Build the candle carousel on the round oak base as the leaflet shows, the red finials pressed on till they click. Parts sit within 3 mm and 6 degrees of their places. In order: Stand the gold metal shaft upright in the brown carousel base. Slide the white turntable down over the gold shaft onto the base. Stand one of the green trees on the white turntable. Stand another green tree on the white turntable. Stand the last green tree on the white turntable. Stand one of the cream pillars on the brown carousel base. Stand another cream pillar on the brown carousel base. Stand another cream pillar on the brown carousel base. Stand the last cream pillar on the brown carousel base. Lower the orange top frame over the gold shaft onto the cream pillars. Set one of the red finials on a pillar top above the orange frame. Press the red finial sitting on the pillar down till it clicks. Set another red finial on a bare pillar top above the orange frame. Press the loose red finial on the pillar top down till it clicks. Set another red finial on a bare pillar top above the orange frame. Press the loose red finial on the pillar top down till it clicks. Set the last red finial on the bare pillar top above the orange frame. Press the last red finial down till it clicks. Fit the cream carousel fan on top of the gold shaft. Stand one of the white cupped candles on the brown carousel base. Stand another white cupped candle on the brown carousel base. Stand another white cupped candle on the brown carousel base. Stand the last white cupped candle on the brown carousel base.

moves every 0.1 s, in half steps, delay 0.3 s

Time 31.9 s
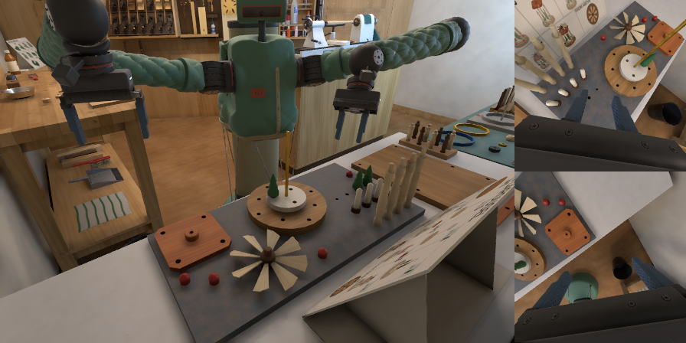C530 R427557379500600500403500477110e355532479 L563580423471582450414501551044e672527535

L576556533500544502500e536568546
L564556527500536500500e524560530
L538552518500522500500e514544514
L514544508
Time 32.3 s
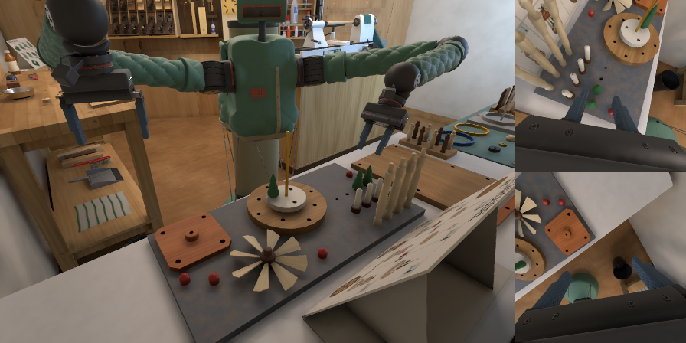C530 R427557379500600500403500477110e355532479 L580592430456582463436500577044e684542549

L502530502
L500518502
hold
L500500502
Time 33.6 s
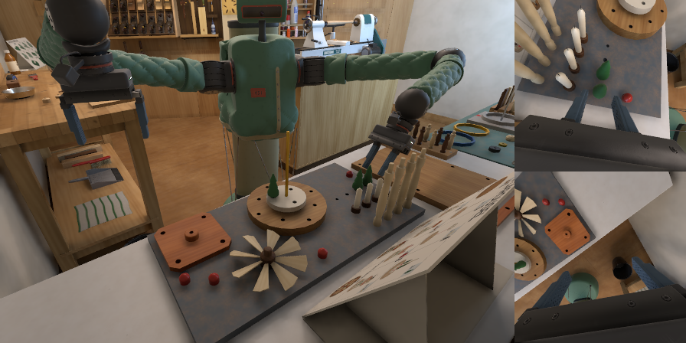C530 R427557379500600500403500477110e355532479 L582609430453582469444500583044e684551547

L496504500
L500500502
hold
L500498502500500500460
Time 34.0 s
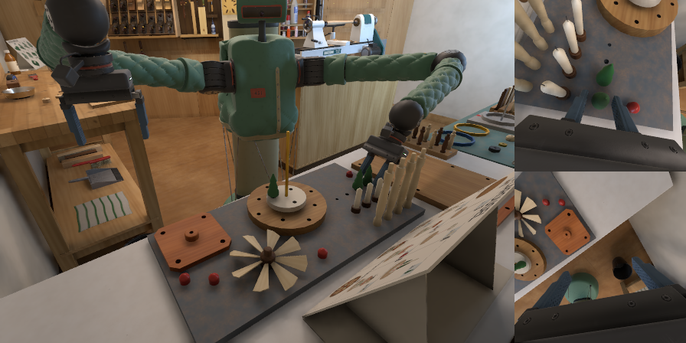C530 R427557379500600500403500477110e355532479 L578614428453582469444500583044e683551543

L500498502500500500460
L500498502500500500460
L502498504500500502469
hold
L502498502
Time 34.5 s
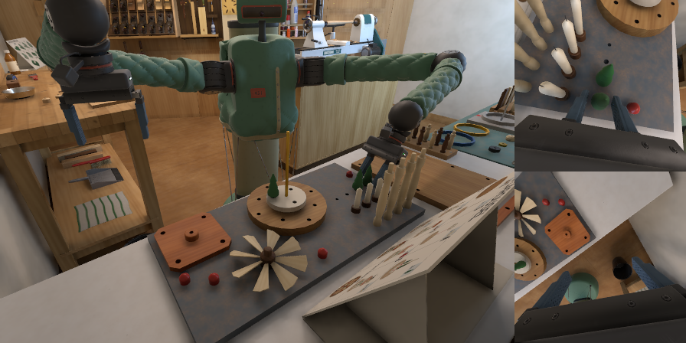C530 R427557379500600500403500477110e355532479 L578614428453582469444500583030e683552543

hold
hold
hold
hold
L500480502
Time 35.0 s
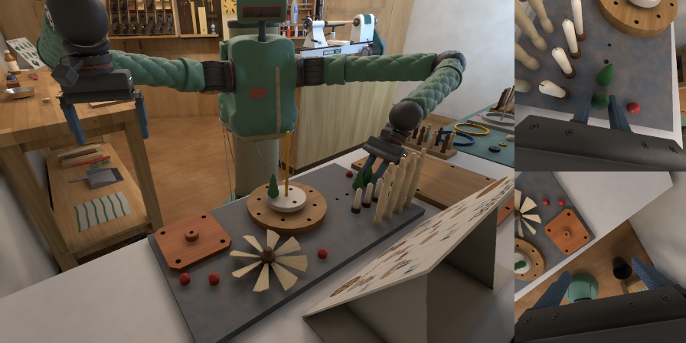C530 R427557379500600500403500477110e355532479 L578614428452582469444499583029e683552543

L500458502500502500500
L498430496500508500500e492480488
L494416488500514500500e484480474
L488414474500520500500e476482458
L482426462500524500500e469488446
L471430446500530500500e455490424
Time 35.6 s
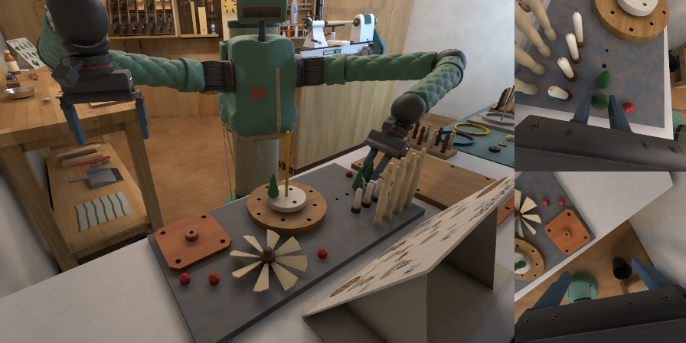C530 R427557379500600500403500477110e355532479 L578604427451582470447499585029e682548543

L463432436500534500500e443492411
L449440427500538500500e429496397
L439450425498538500500e417502389
L425462429498538500500e409508389
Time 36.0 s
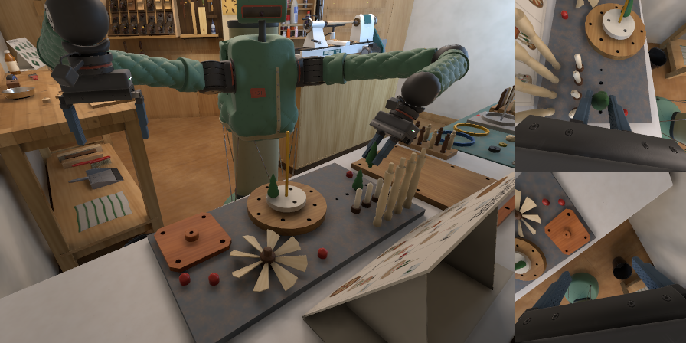C530 R427557379500600500403500477110e355532479 L573589417447582481464499593029e674544530

L415472437498538500500e399508389
L403484447500538500500e391514391
L398492459500538500500e389516401
L398506475498538500500e393520411
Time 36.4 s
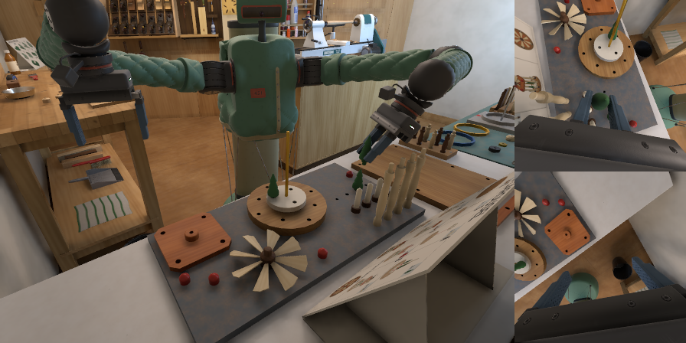C530 R427557379500600500403500477110e355532479 L560580402443582496492499600029e656544508

L400516487498536502500e401524425
L414528497498532502500e413530437
L430538503500528500500e424532449
L442546507500524500500e436536459
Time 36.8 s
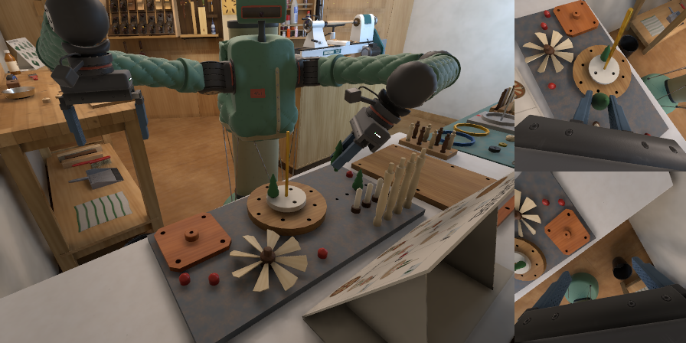C530 R427557379500600500403500477110e355532479 L538580394444582512520499598029e637546492

L448556511500522500500e442542463
L468554508498514500500e458542470
L490540504498506500500e476530484
L500528504
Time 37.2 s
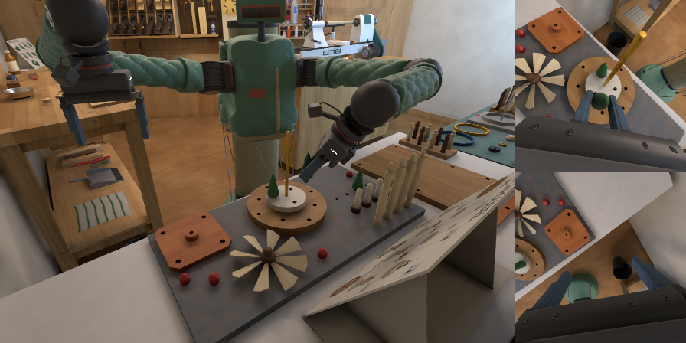C530 R427557379500600500403500477110e355532479 L523589394448582523539499592029e625552484

L502514502
L500502502
hold
hold
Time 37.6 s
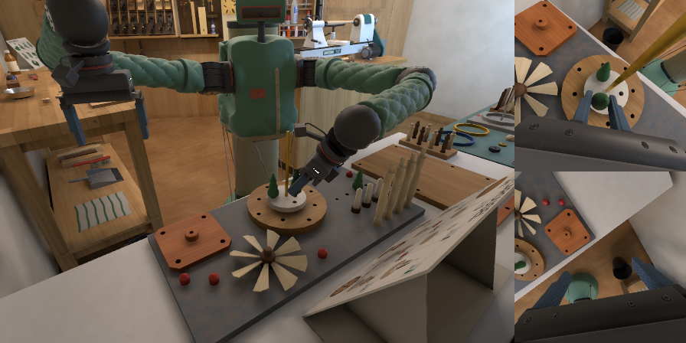C530 R427557379500600500403500477110e355532479 L520598394449582525544500590029e624555483

hold
hold
L502504502
L502510504
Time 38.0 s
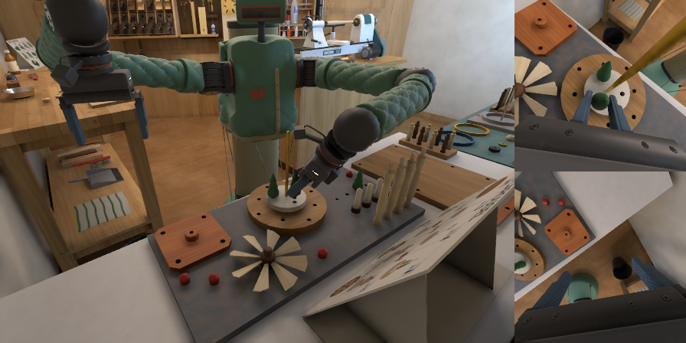C530 R427557379500600500403500477110e355532479 L520598394449582525544500590029e624555483

L502512504
L502506502
L502504502
L500504502
L502506502
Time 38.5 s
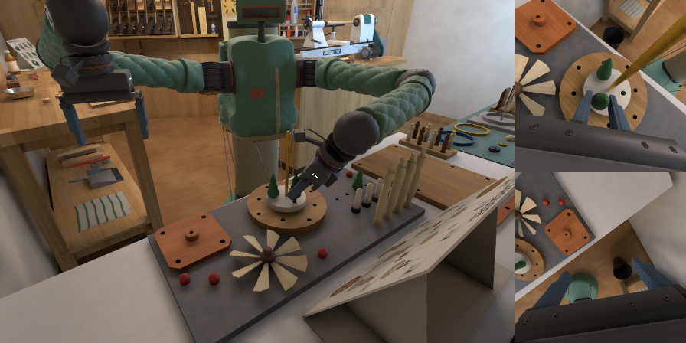C530 R427557379500600500403500477110e355532479 L520601394449582525543500590029e624557483

L502508502
hold
hold
hold
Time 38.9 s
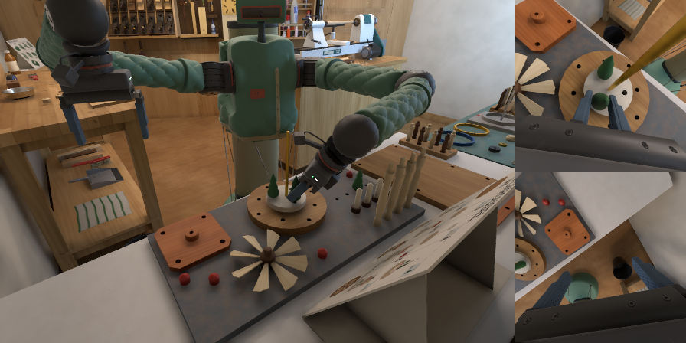C530 R427557379500600500403500477110e355532479 L520602394449582525543500590029e624558483

L500500504
L500502504500500500515
L502502502
hold
hold
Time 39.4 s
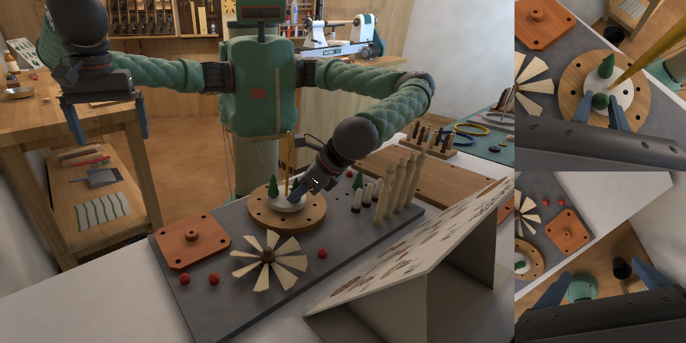C530 R427557379500600500403500477110e355532479 L520603394449582525543500590029e624558483

L500496504
hold
hold
hold
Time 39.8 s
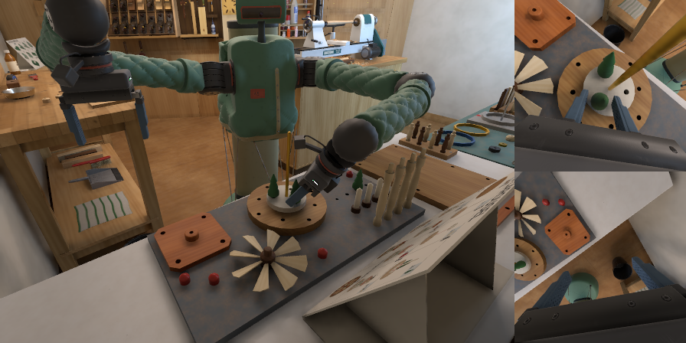C530 R427557379500600500403500477110e355532479 L520604394449582525543500590044e624558483

hold
hold
hold
L502480502500494500500
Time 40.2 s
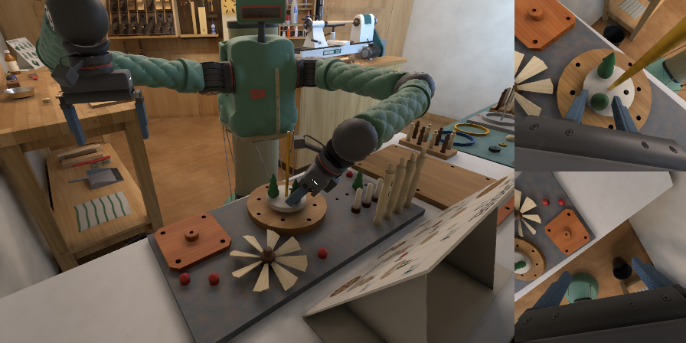C530 R427557379500600500403500477110e355532479 L520604394449582525543500590044e624558483

L504460504500488500500e498484500
L510434506500478500500e512466510
L516420510500470500500e524462518
L530430518500468500500e540468530
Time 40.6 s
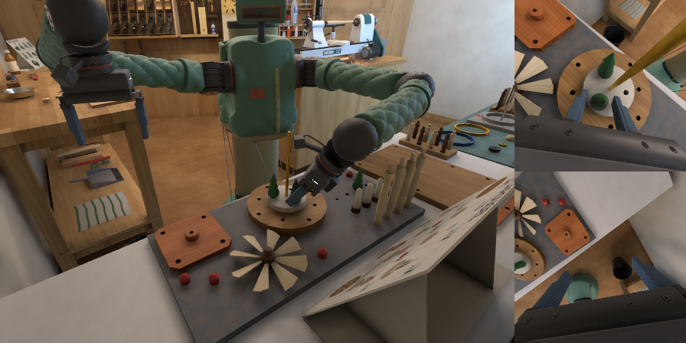C530 R427557379500600500403500477110e355532479 L520602394448582524541499591044e626556484

L546452528500468500500
L566480539500464502500
L582498549500460502500e591494569
L597512557500458500500e597496581
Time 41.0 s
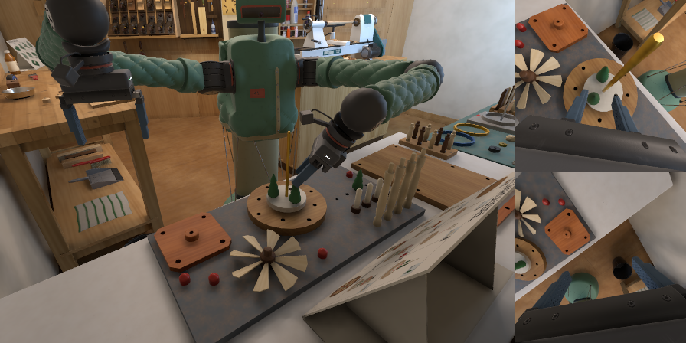C530 R427557379500600500403500477110e355532479 L525588397445582512521500598044e636547491

L603518561500458500500e595500587
L601526561500458500500e587504589
L605528561500458500500e583504595
L605528563500458500500e577502599
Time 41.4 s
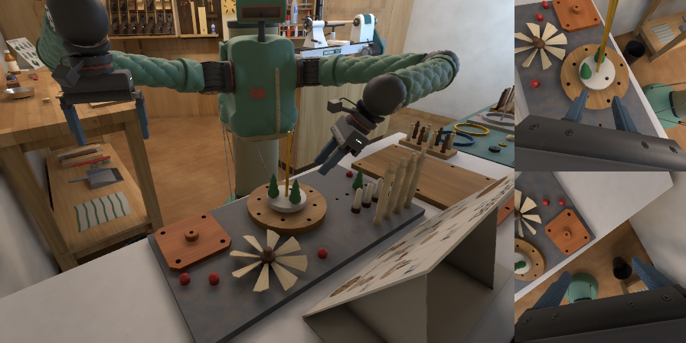C530 R427557379500600500403500477110e355532479 L542589407443582495492500600044e658545509

L603526561500460500500e567504595
L591524555500464500500e555506585
L574522543500470500500e541510568
L544524528502480500500e520512534
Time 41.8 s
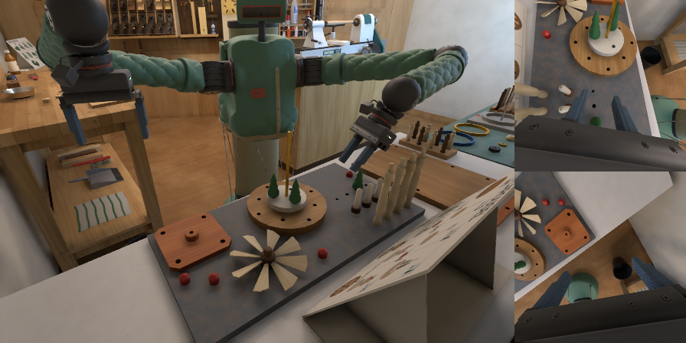C530 R427557379500600500403500477110e355532479 L564595419447582478462500592044e675544532

L520524512502488500500e506512508
L502520500e494508486
L496512498
L496504500
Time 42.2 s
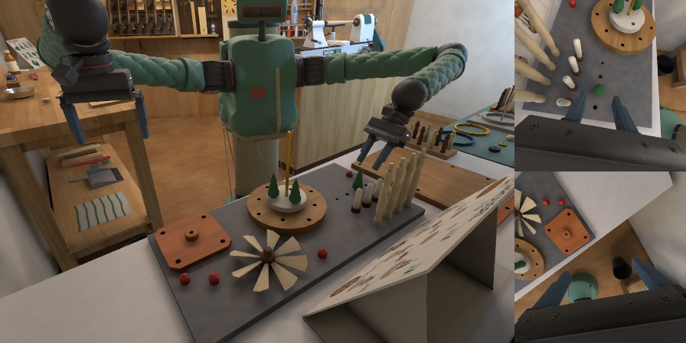C530 R427557379500600500403500477110e355532479 L577600427452582468445500583044e682545543

hold
hold
hold
hold
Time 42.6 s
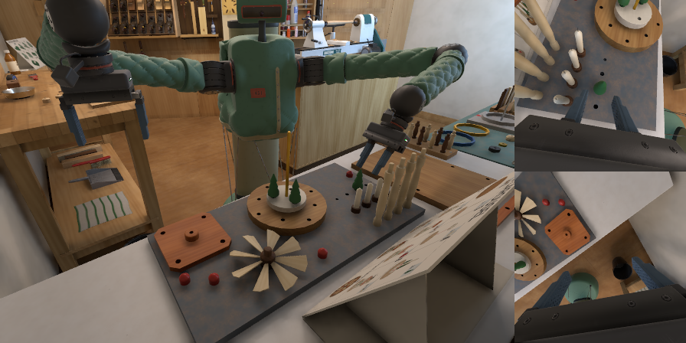C530 R427557379500600500403500477110e355532479 L576603426452582468444500583044e681546543

hold
L490516496
L480534488
L474546482
L476542482498498500500
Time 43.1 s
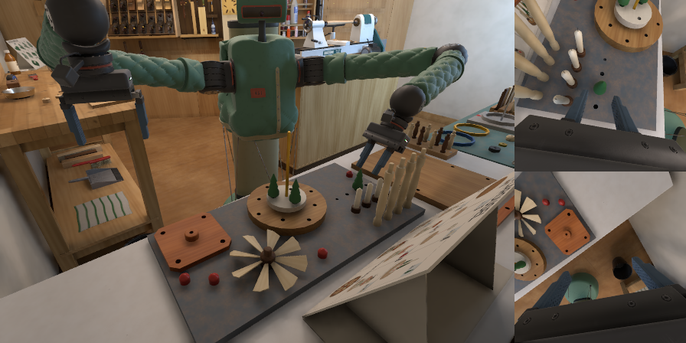C530 R427557379500600500403500477110e355532479 L576604426452582468444500583044e681546542

L480532490
L488516496
L496504500
hold
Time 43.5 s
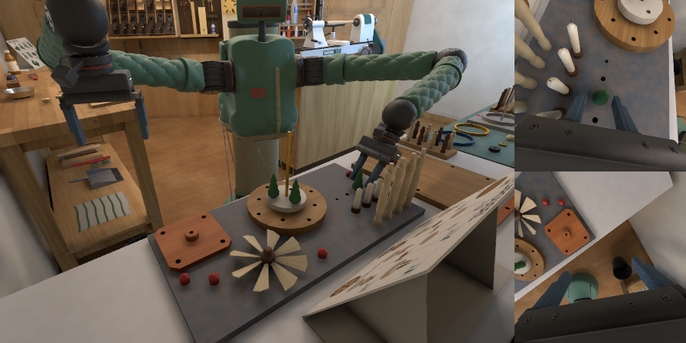C530 R427557378500600500403500477110e355532479 L570613422453582468443500582044e678549535

hold
L502498502500500500460
L502498502500500500460e494498490
L500498502500500500460
L500496502500500500469
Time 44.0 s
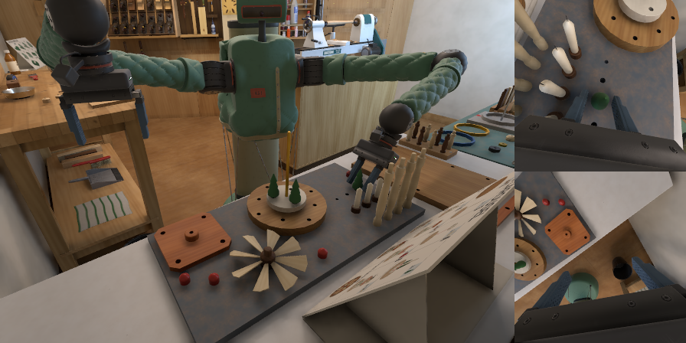C530 R427557379500600500403500477110e355532479 L570614422453582467443500582044e678550535

hold
hold
hold
hold
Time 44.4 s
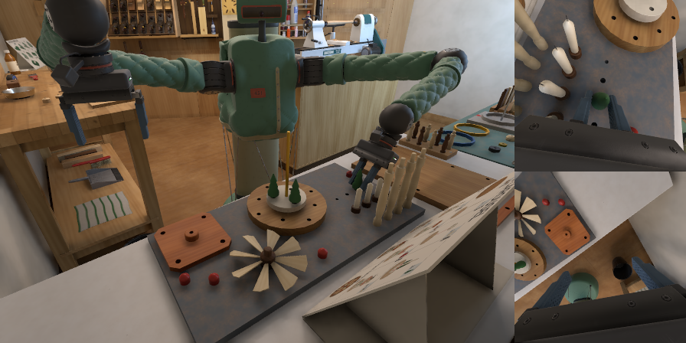C530 R427557379500600500403500477110e355532479 L570614422453582468443500582029e678549534

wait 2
L500476502
L498456502
L478444498
L452444494e472474462
L416450489e453466438
L388454483e437468419
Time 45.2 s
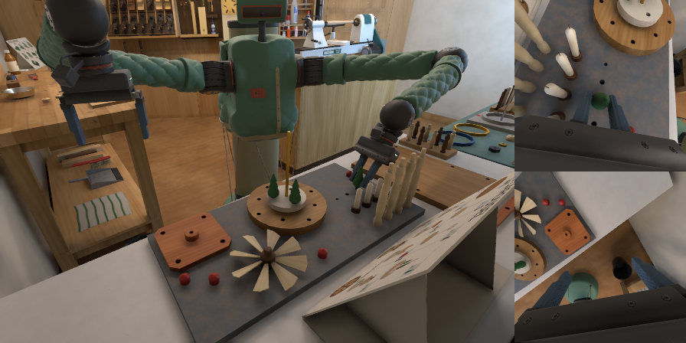C530 R427557379500600500403500477110e354532479 L569609422453582467443500582029e677546534

L370464477e425474407
L368470473498502502500e415476405
L376482467e413484409
L398494465e417494419
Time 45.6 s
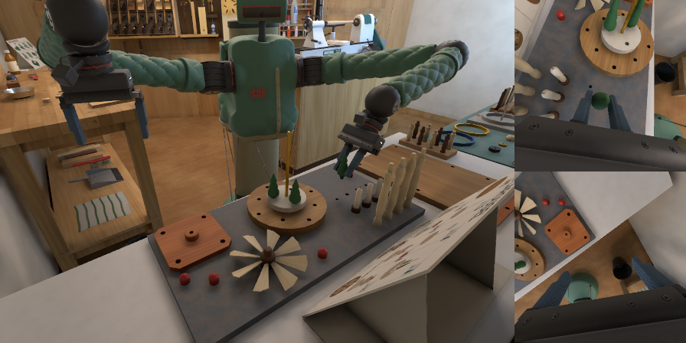C530 R427557379500600500403500477110e355532479 L550599418453582468443500582029e665538520

L424504467
L452508474
L474506484
L486500492
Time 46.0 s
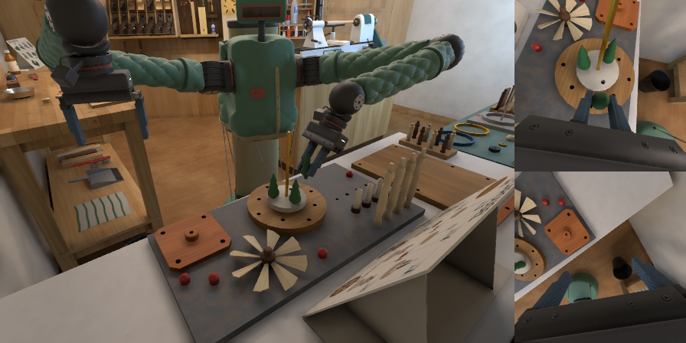C530 R427557379500600500403500477110e355532478 L525597411452582468444500583029e650534505

L494496496
L498496500
hold
hold
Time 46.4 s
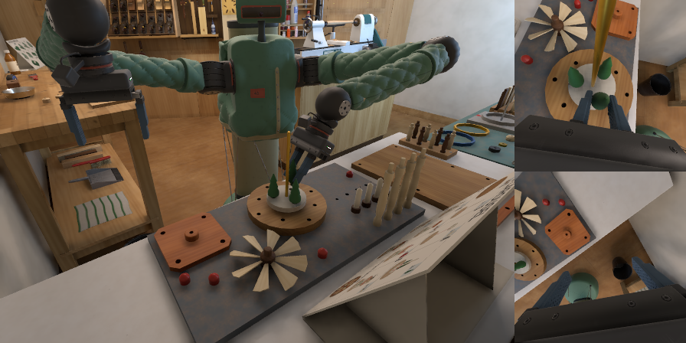C530 R427557379500600500403500477110e355532479 L520599407452581468444500583029e646535501

hold
L500502502502500498500
L500506502506500496500
L500504502504500496500
hold
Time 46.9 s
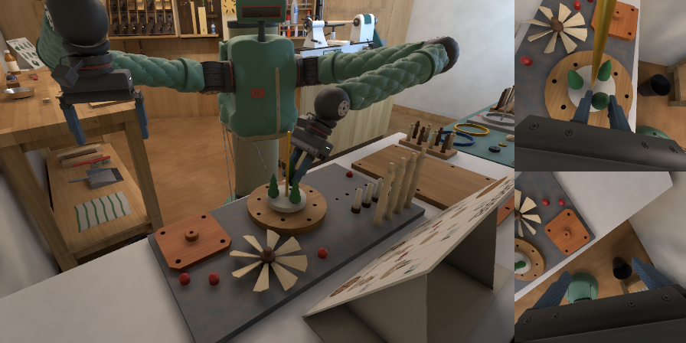C530 R427557379500600500403500477110e355532479 L519599407452582468444500583029e646535501

hold
L502496502
hold
hold
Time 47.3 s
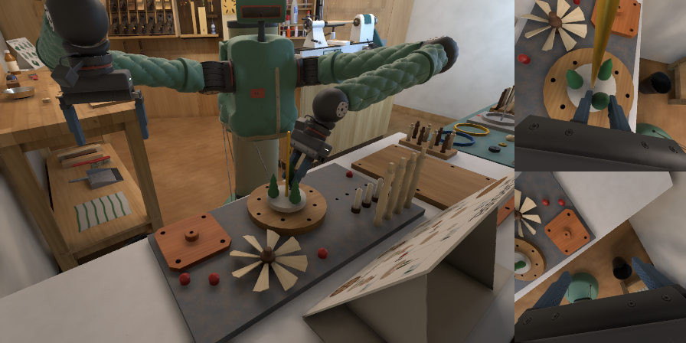C530 R427557379500600500403500477110e355532479 L519600407454583469444499583029e645535500

L500502502
L502504502
L502506502
L502506502
L500510504
L502510502
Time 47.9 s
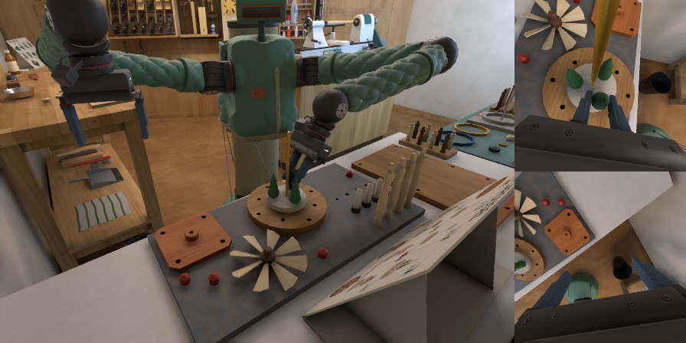C530 R427557379500600500403500477110e355532479 L519601407454583469444499583029e645536500

hold
L500504500
Le490506490
hold
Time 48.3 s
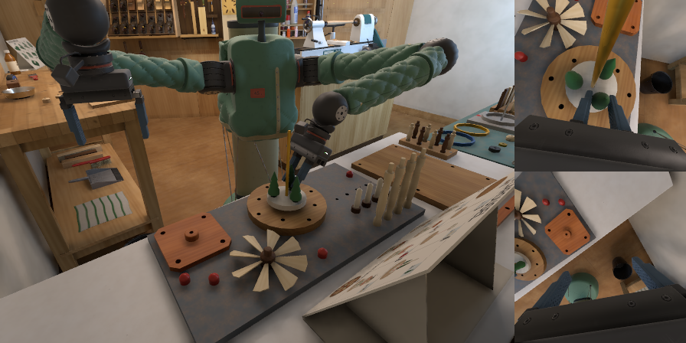C530 R427557379500600500403500477110e355532479 L520603407454583470444499583029e645537500

hold
hold
L500494500
L500486500
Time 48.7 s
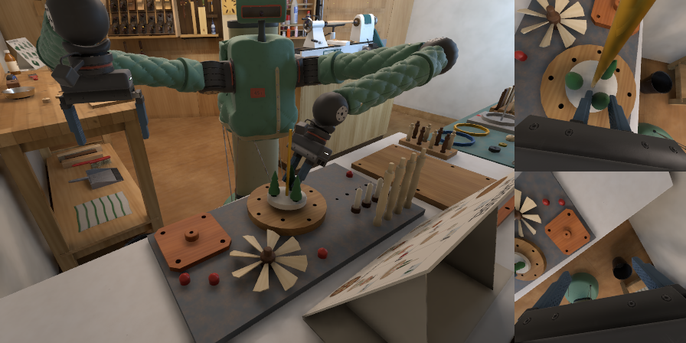C530 R427557379500600500403500477110e355532478 L519603407454583470444499583029e644536500

L502482500
L502484502
hold
hold
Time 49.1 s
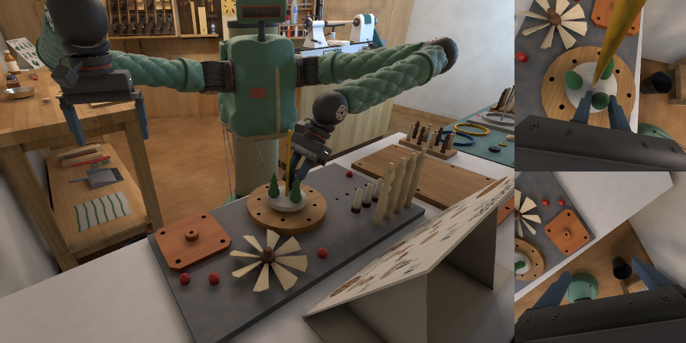C530 R427557379500600500403500477110e355532479 L519601407454583470444499583029e644535500

hold
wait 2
L500498502
L500500502
L500504502
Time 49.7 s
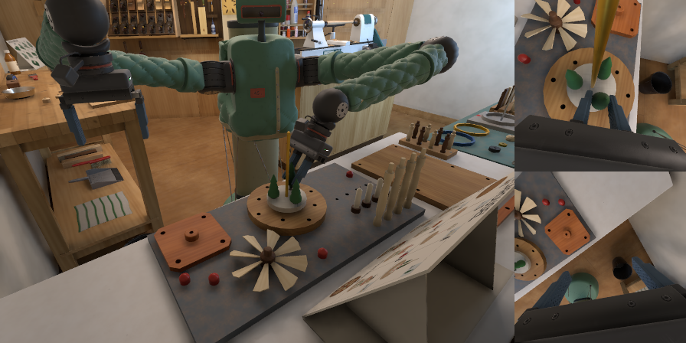C530 R427557379500600500403500477110e355532479 L519600407454583469444499583029e645535500

L502508504
L502510504
L502508502
L500504502
hold
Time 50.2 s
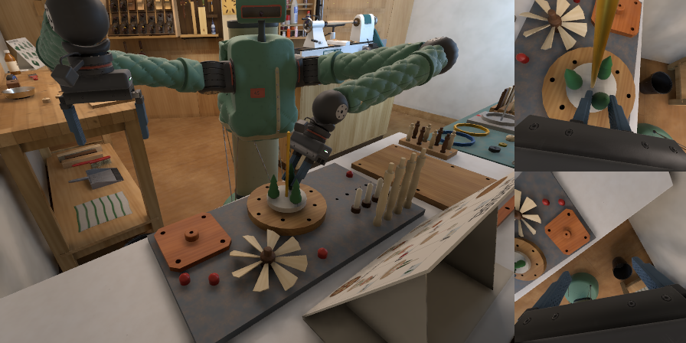C530 R427557379500600500403500477110e355532479 L519602407454583469444499583029e645536500

hold
hold
L502500502
L504504502500500500515
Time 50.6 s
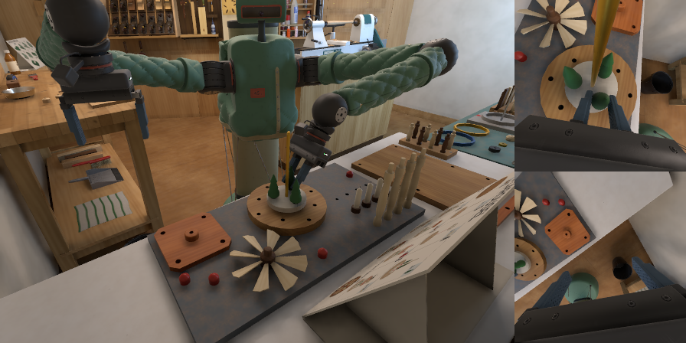C530 R427557379500600500403500477110e355532479 L519603407454583469444499583029e644537500

hold
hold
hold
hold
hold
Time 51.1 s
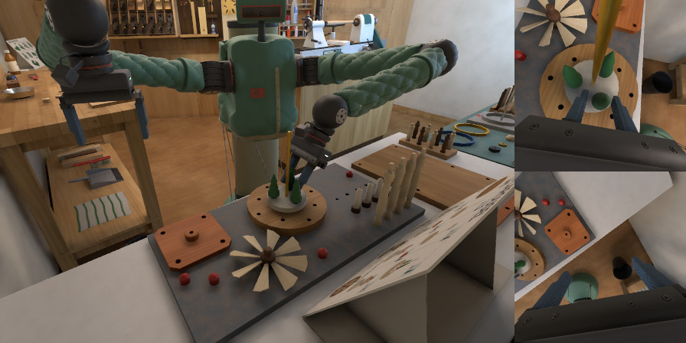C530 R427557379500600500403500477110e355532479 L520604407454583470444499583044e645537499

hold
hold
hold
hold
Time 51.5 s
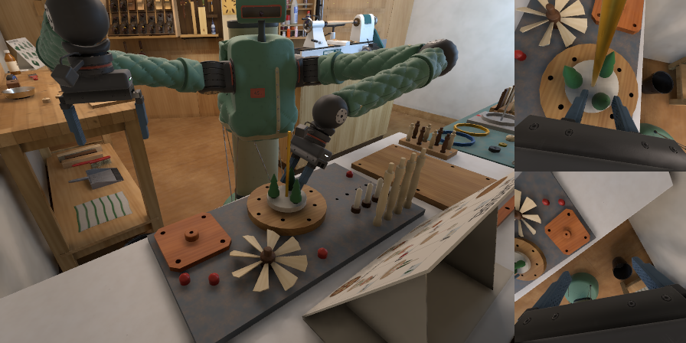C530 R427557379500600500403500477110e355532479 L520604407454583470444499583044e645537500

L506480506e496496498
L514460510
L526436508502500496500
L538422504506500492497e502474510
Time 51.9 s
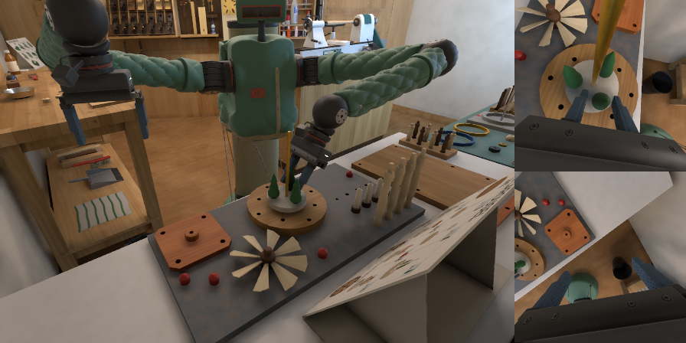C530 R427557379500600500403500477110e355532479 L520604407454583470444499583044e645536500

L556418489510500486500e494466506
L570430475512500482500e486470500
L584440463516500476500e476470492
L594444455518500472494e466472484
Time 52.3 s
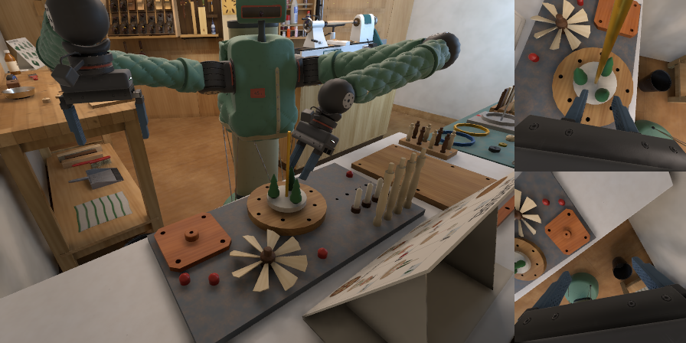C530 R427557379500600500403500477110e355532479 L526591407457586472444499583041e647529504

L601444449520500472500e458470478
L603448449520500472500
L602448451518500472500
L596450453516500472496
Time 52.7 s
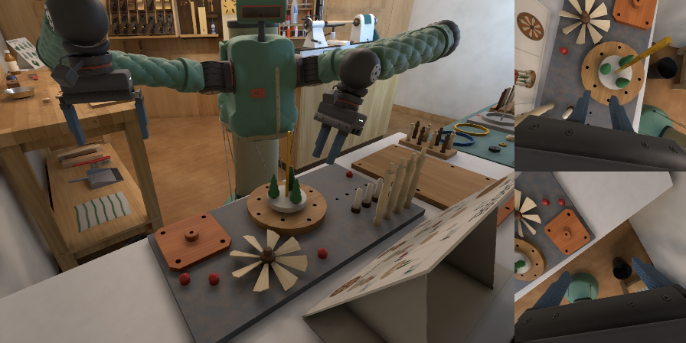C530 R427557379500600500403500477110e355532479 L544579399473595482444499583035e642521504

L586458459514498474500e442482467
L568472469512498480500e446488469
L546490480508500486500
L526508490504500492500
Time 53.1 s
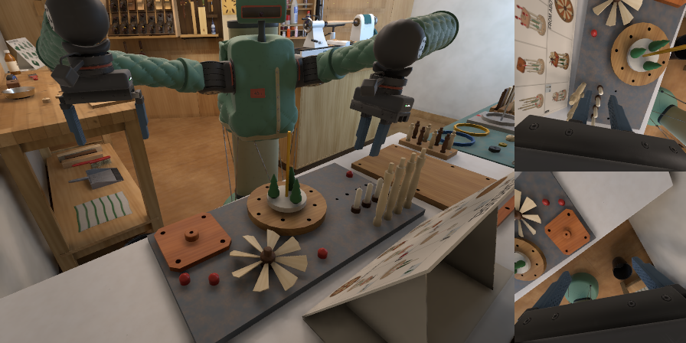C530 R427557379500600500403500477110e355532479 L564568388491599495444499583031e634516500

L512516496
L506514500
hold
L500500504
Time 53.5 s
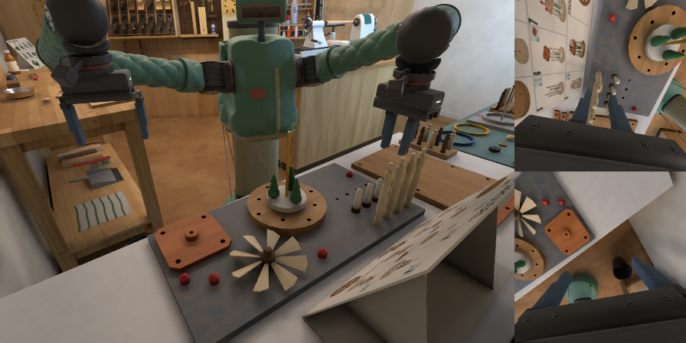C530 R427557379500600500403500477110e355532479 L572568384499600501444499583031e631515498

hold
hold
hold
L502514502500500498500
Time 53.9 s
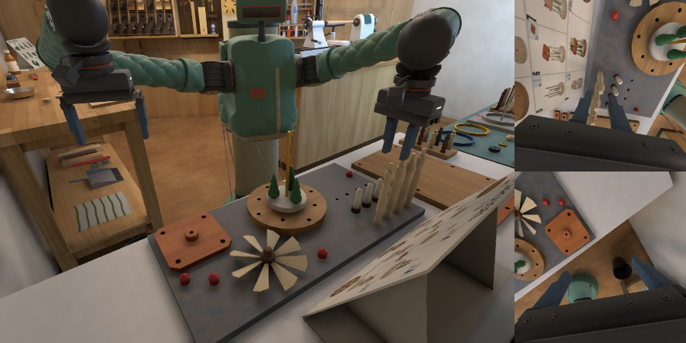C530 R427557379500600500403500477110e355532479 L572569384499600500444499583031e631516498

L502530504
L500538504
L502534502
L502524502e490518486
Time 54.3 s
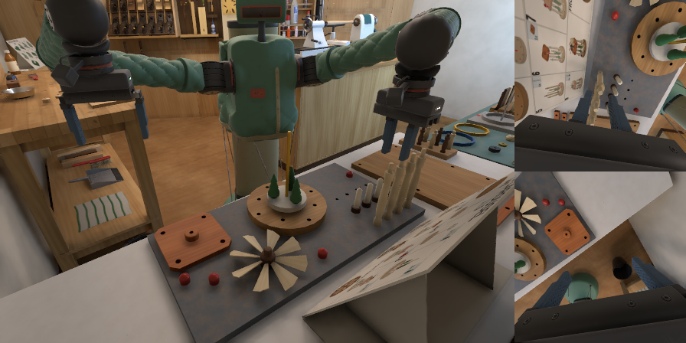C530 R427557379500600500403500477110e355532479 L572572384500600500444500583031e631517497

L502512504
L500502504
hold
L502498502498500500469
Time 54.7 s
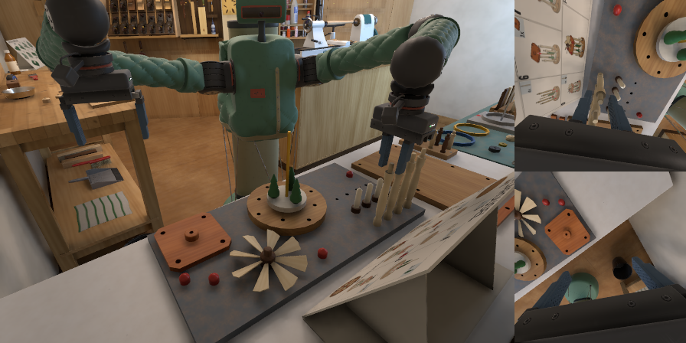C530 R427557379500600500403500477110e355532479 L572579384500600500443500582031e632519497

L502498502
L502496504500500500500
hold
hold
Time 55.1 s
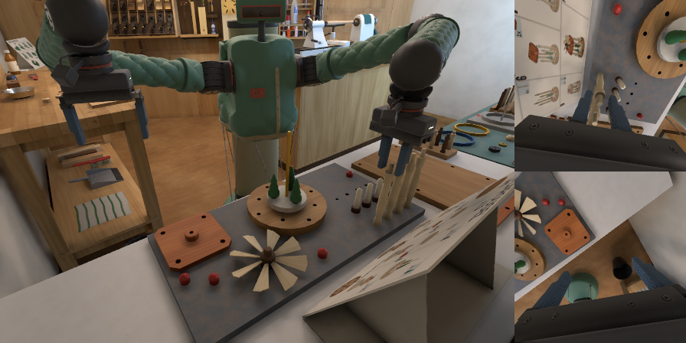C530 R427557379500600500403500477110e355532479 L572579384501600500444501583031e632519497

hold
hold
hold
hold
